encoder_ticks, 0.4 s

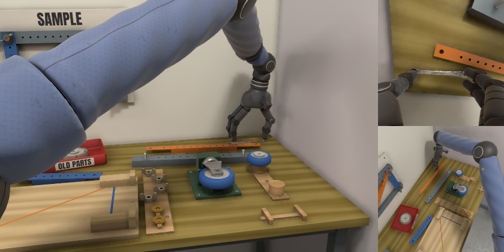R joints -42 127 -6 58 -40 54 10, 718 -959 36, 14 10 -99, 1 99 10, 107, tips 0 -66 176, 15 63 178, -15 63 178. Torso joints 467. Base. Camera -316 -415 434, 91 -28 -30, -30 -96 -2
1571,3492,1984,2711,1587,2667,2160,107,0,-66,176,15,63,178,-15,63,178,467,0,0,2048

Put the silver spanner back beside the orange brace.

1594,3489,2005,2760,1569,2633,2198,106,0,-64,176,15,64,178,-15,64,178,467,0,0,2048
